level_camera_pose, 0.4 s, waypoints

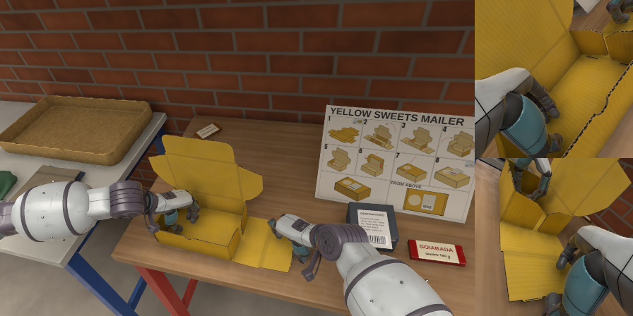R 42 830 473, -11 98 16, -60 -20 78, 27, tips 23 25 133, 25 91 135, 9 54 93. L -266 813 563, -1 100 1, -68 -1 -74, 26, tips 19 -35 152, 29 -80 153, 6 -81 154. Base. Camera 835, -9 69 71, 99 12 0
R511707368489598516440480578027t500500500i500500500m500500500 L433703391499600501432499426026t500500500i500500500m500500500 B500500500

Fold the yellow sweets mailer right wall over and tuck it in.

R510707369483595524442470576026t503501501m500501499 L433708391498600501431500427025t503498500i500500501m500499500 B500500501
